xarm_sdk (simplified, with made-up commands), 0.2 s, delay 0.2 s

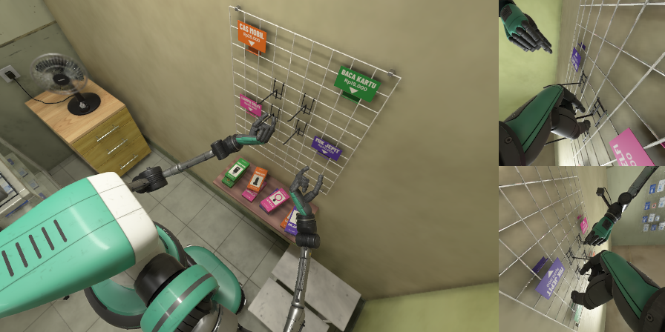R 555 -235 412, 78 4 62, -5 100 0, 23, tips 15 21 125, 15 73 126, 6 44 74, -10 40 66, -21 39 60. L 610 2 468, 78 4 62, -5 100 1, 8, tips 15 -31 124, 15 -63 126, 6 -44 74, -10 -40 66, -21 -39 60. Base. Camera 101 -342 1131, 40 34 -85, 66 -75 1
right.set_servo_cartesian([555.5, -235.2, 412.5, -0.1, 51.8, 2.8])
right.set_gripper_position(202)
right.move_thumb(15.4, 20.5, 124.6)
right.move_index(15.4, 73.1, 125.6)
right.move_middle(6.1, 43.5, 74.4)
right.move_ring(-10.0, 40.2, 66.3)
right.move_little(-21.0, 38.7, 59.9)
left.set_servo_cartesian([610.2, 1.9, 468.3, 0.8, 51.4, 3.8])
left.set_gripper_position(67)
left.move_thumb(14.6, -30.7, 124.4)
left.move_index(15.2, -63.0, 125.5)
left.move_middle(6.2, -43.5, 74.4)
left.move_ring(-9.8, -40.1, 66.3)
left.move_little(-21.2, -39.1, 60.0)
base.move(0.0, 0.0, 0.0)

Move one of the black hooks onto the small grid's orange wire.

right.set_gripper_position(199)
right.move_thumb(15.2, 20.9, 124.6)
right.move_index(15.2, 73.2, 125.6)
right.move_middle(6.0, 43.4, 74.9)
right.move_ring(-10.1, 40.3, 65.5)
right.move_little(-20.7, 38.7, 60.0)
left.set_servo_cartesian([610.4, 0.9, 467.9, 0.0, 51.5, 3.2])
left.set_gripper_position(0)
left.move_thumb(15.1, -38.4, 124.4)
left.move_index(16.7, -53.7, 125.7)
left.move_middle(6.1, -44.2, 74.4)
left.move_ring(-9.8, -39.9, 66.4)
left.move_little(-20.9, -39.4, 59.9)
